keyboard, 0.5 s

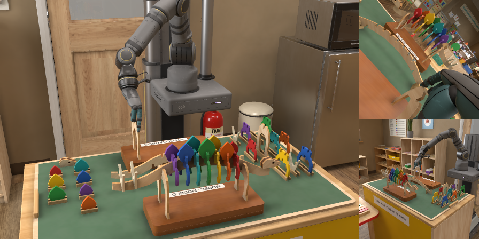R -142 503 1155, -5 100 -2, 31 -1 -95, 55, tips 12 -6 104, 13 86 105, 5 37 54. Base. Camera 653, 0 39 92, 100 0 0

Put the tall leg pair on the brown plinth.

> a1 r26 z4 thumb 0 -3 -1 index 0 3 -1
